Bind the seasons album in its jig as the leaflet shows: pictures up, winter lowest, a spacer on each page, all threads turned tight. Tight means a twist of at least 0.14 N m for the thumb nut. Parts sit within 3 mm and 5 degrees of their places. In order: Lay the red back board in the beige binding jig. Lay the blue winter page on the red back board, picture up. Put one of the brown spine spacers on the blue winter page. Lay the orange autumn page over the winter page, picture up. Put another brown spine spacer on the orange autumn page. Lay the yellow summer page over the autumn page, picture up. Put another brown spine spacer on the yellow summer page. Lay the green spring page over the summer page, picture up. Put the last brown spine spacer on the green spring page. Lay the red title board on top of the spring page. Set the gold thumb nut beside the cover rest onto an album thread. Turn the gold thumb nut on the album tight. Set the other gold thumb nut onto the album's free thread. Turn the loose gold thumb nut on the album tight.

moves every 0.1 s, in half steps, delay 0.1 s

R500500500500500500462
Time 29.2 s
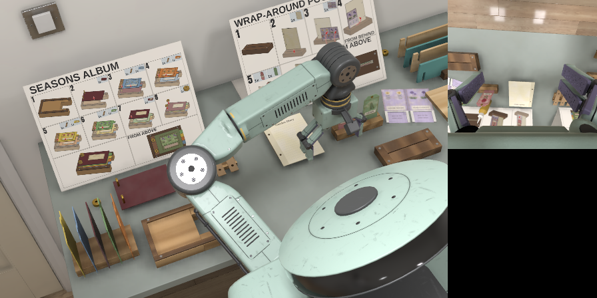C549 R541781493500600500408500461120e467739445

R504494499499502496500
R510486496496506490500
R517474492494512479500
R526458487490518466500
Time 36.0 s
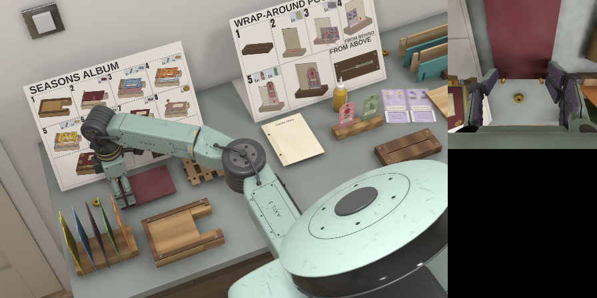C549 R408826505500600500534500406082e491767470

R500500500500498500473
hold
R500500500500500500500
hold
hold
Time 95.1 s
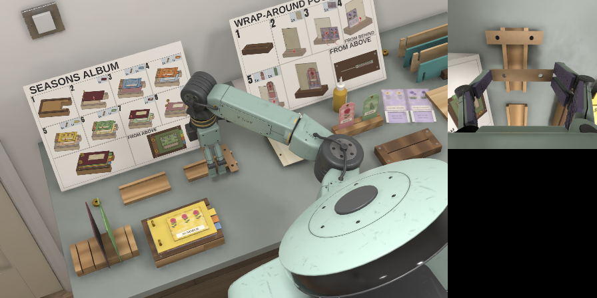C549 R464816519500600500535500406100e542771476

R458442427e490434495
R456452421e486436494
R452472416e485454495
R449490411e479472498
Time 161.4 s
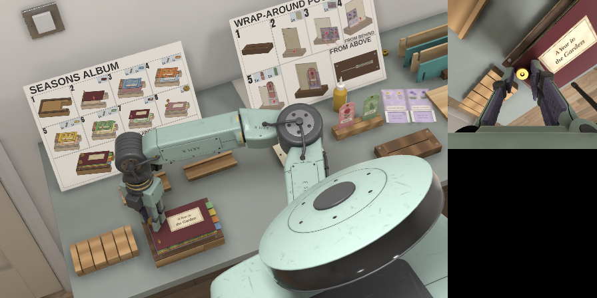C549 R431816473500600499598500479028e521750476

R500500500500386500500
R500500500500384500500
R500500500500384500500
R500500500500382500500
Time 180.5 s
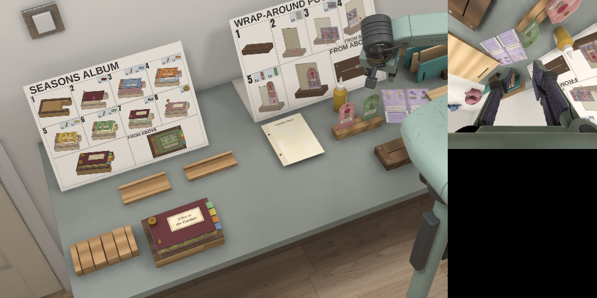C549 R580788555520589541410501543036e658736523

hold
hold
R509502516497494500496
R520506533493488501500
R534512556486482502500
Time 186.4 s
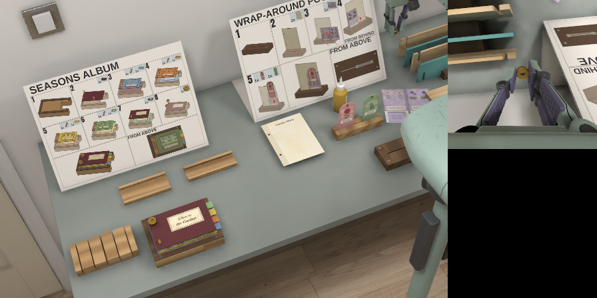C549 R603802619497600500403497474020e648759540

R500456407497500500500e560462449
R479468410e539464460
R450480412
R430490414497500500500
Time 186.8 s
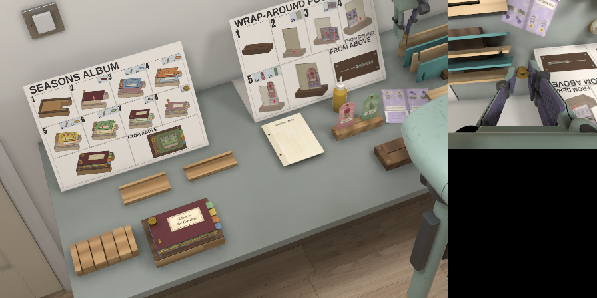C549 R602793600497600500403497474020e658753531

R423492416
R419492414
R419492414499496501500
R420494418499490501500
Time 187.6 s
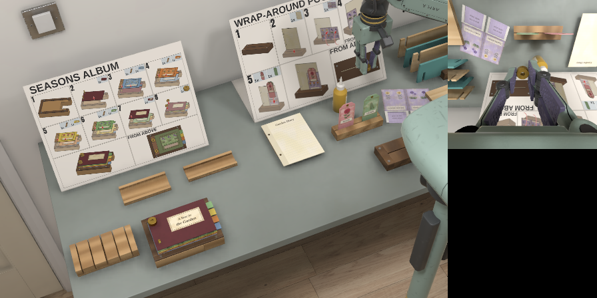C549 R568790566498600500408499462020e650748535

R412504429499474501500
R413504428500474500500
R409504427500474500500
R413504431500476500500e421504536
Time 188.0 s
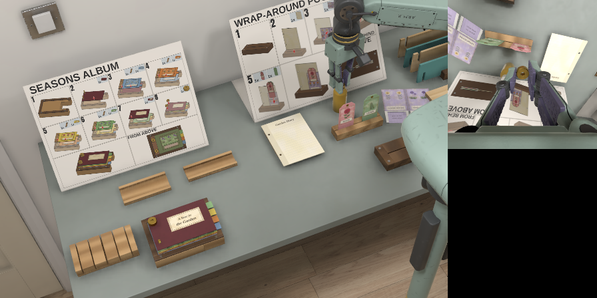C549 R549791551499600500417499445020e637745541

R413506431500476500500
R414508430500474500500
R413510428499474501500
R413512431499476501500
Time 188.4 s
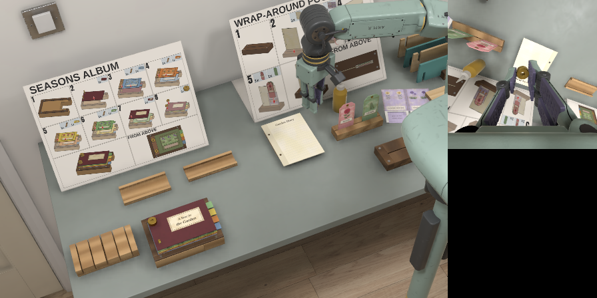C549 R531793536500600500428500430020e617745547

R413514431499476501500
R413514431501474501500
R412512429501474501500
R412512429501474501500
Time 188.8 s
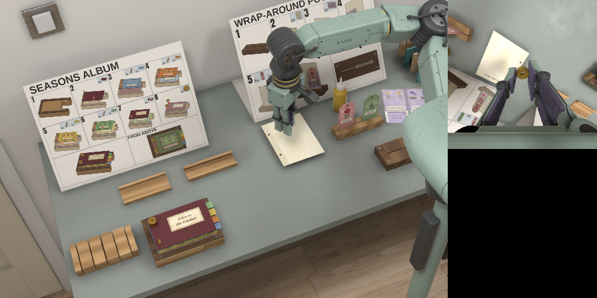C549 R512796521500600500443500418020e595745548

R414512432500476503500
R412512429499476501500
R412512429500474500500
R413514431501474501500
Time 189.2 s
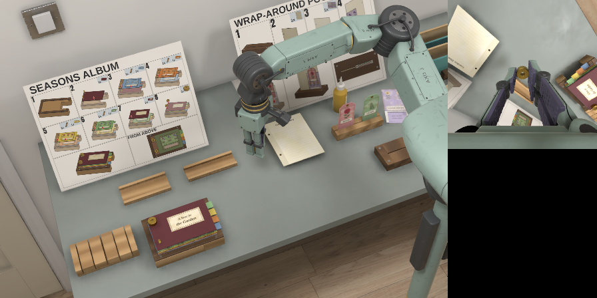C549 R494798506500600500458500409020e572746544

R412514429500474503500
R412512429499476501500
R414512432501476501500
R413512431501474501500
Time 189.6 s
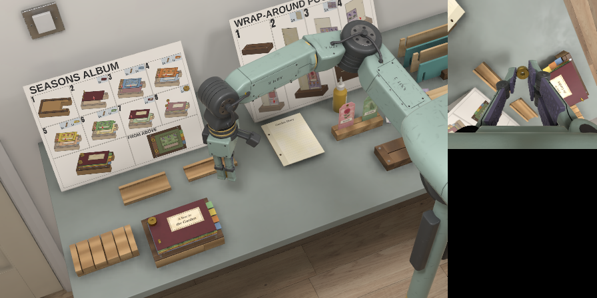C549 R475801491501600500476500403020e551749533

R413514431500474503500
R411514432500474503500
R413514434500476503500
R416512434500476503500
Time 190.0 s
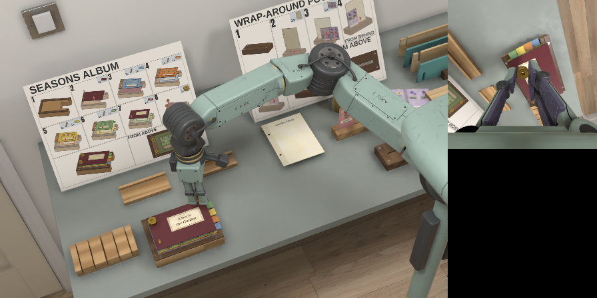C549 R457804477500600500495500400020e533752518

R424514440501474501500
R434516450501476501500
R441516454499480501500e460506422
R449516463500488503500
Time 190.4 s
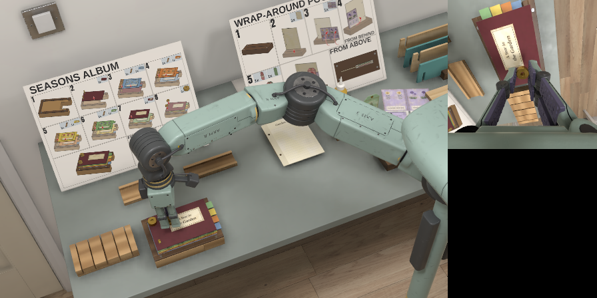C549 R441807464501600500512500401020e522756500

R460510472500494503500
R471508481
R485504492
hold
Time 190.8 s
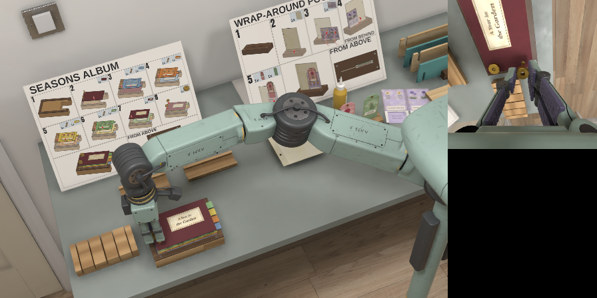C549 R434809458500600500516500401020e518757490

R500500503500500500500
hold
R500500500
hold
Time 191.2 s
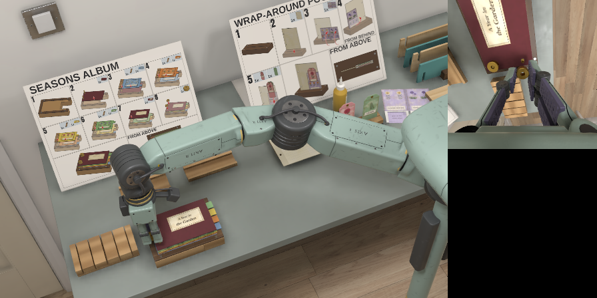C549 R433809459500600500516500401020e518757490

R506504500
R510508502
R514512503
R516514502
R510516502
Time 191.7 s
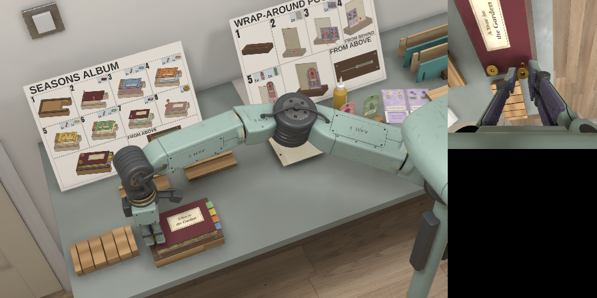C549 R436811459500600500516500401020e519758494

R504514502
R501512501
R500508500
R500506500
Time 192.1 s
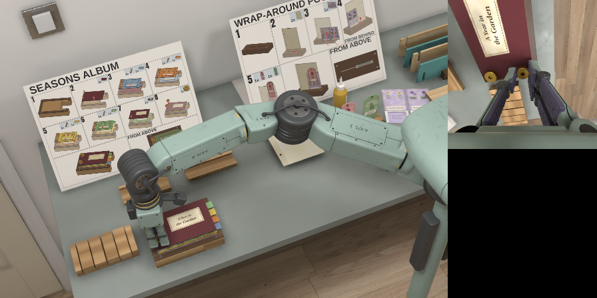C549 R437814459500600500516500401020e519759496

R500504500
R500502500
hold
hold
R500502500500548500500
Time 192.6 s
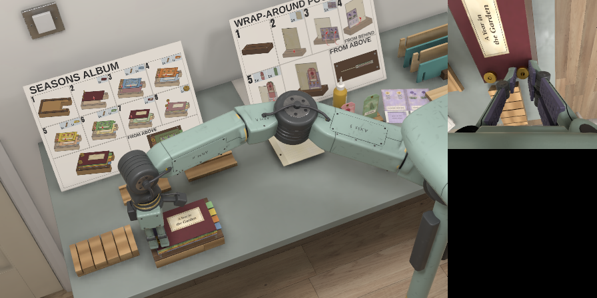C549 R437815459500600500516500401020e519759496

R500502500500596500500
R500502500500616500500
R500502500500618500500
R500502500500618500500
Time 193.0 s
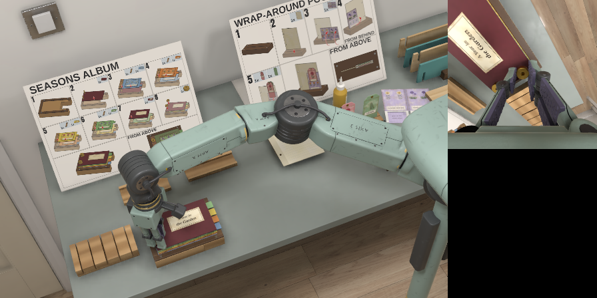C549 R437815459500600500453500412020e520758495

R500502500500618500500
R500502500500620500500
R500502500500618500500
R500502500500618500500e502486496
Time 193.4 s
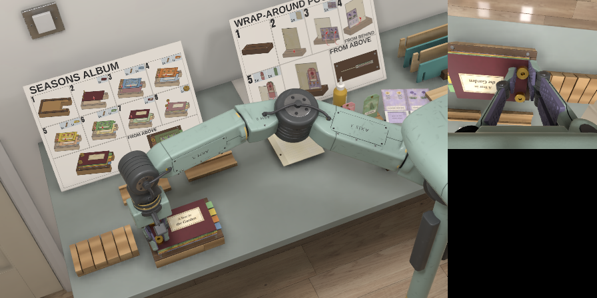C549 R437815459500600500402500479020e520756495

R500502500500616500500
R500502500500618500500
R500502500500620500500
R500502500500620500500
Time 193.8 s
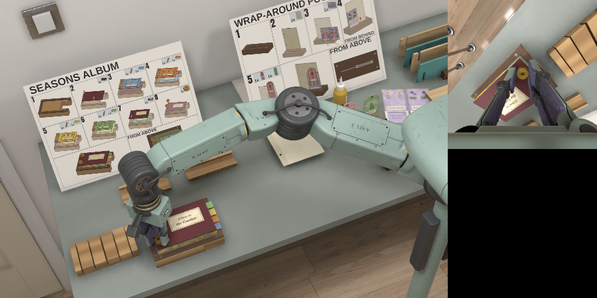C549 R437815459500600500420500560020e520754494

R500502500500618500500
R500502500500620500500
R500502500500618500500
R500502500500618500500
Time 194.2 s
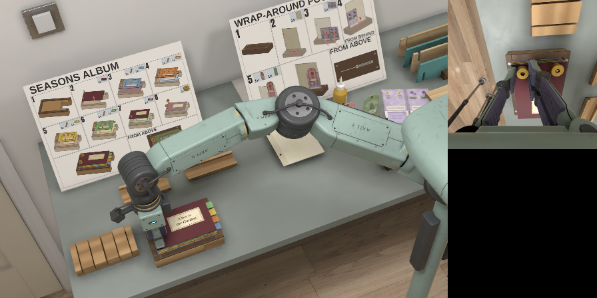C549 R436815459500600500493500600020e520752493

R500502500500620500500e502486493
R500502500500616500500
R500502500500616500500
R500502500500618500500
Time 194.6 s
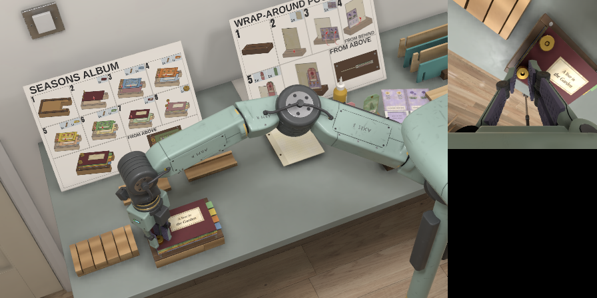C549 R436815459500600500571500570020e520749492

R500502500500618500500
R500502500500620500500
R500502500500618500500e506482492
R500502500499620501500
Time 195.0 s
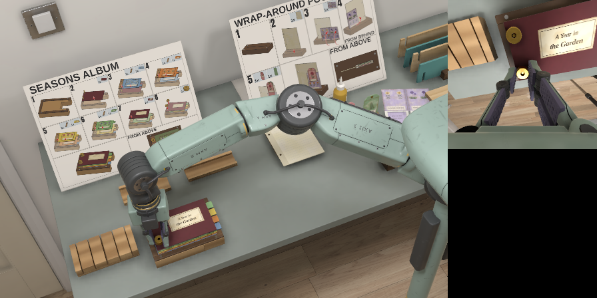C549 R436815459500600500600500492020e521747490

R500502500500612500510
R500502500500570500508
R500500500500528500500
hold
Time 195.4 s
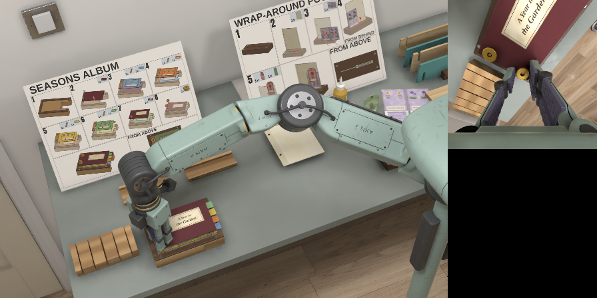C549 R436816459500600500576500435028e521745489

R500498500500492500500
R500500500500452500500
R500502500500408500500
R500502500500386500500
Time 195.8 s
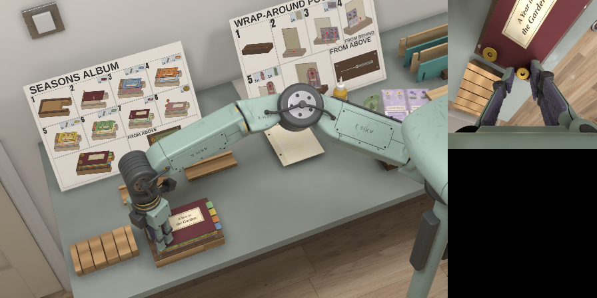C549 R437815459500600500588500452028e521746490

R499500499500380500500
R500500500500380500500
R500500500500382500500
R500502500500384500500
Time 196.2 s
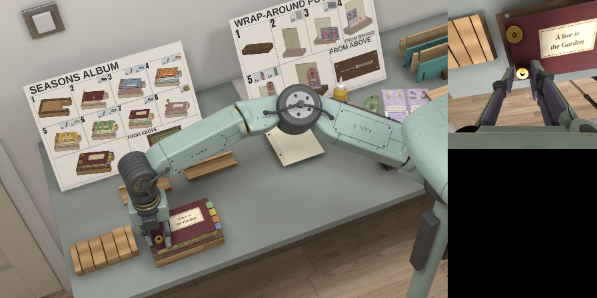C549 R436815459500600500594500535028e521749492

R500502500500380500500
R500500500499382501500
R500500500500384500500e501506504
R500500500500382500500
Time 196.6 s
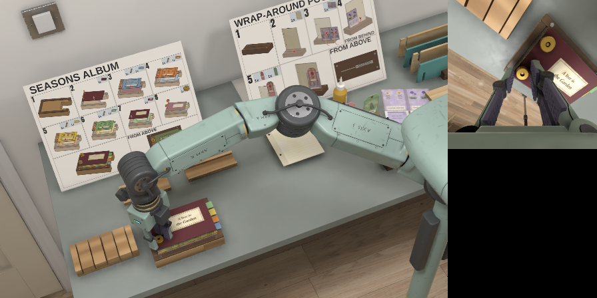C549 R437816459500600500534500594028e520752493

R500500500500380500500
R500500500500382500500
R500500500500382500500
R501500499500382500500
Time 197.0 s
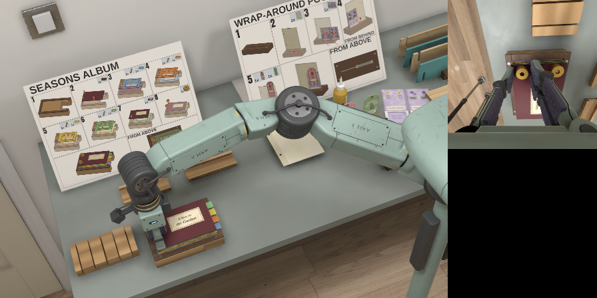C549 R436815459500600500451500587028e520754494

R501500501500380500500
R500500500500382500500
R500500500500382500500
R500502500500382500500
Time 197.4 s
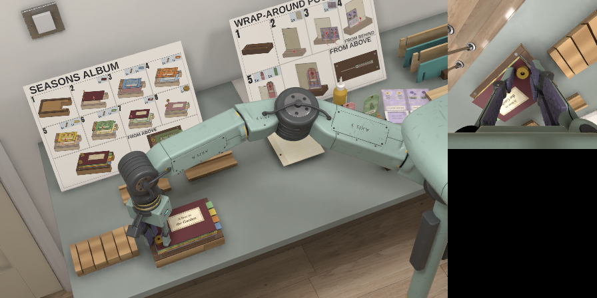C549 R437815459500600500402500520028e520756495

R500500500500380500500
R500500500500380500500
R500500500500382500500
R500502500500382500500
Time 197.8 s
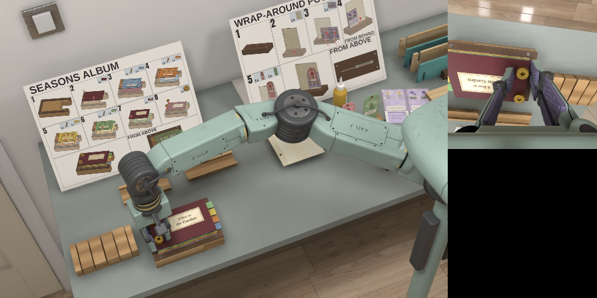C549 R437815459500600500421500438028e519758495

R500500500500380500500
R500500500500382500500
R500500500500390500485
R499500501500430500500
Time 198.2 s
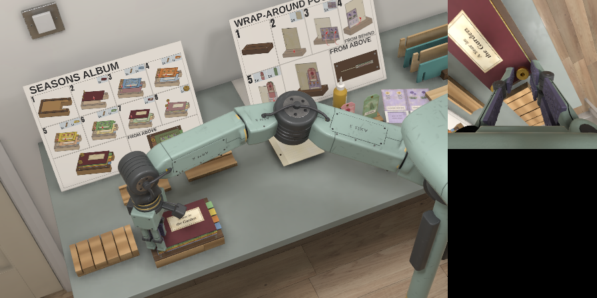C549 R437815459500600500495500400028e519760496

hold
hold
hold
hold
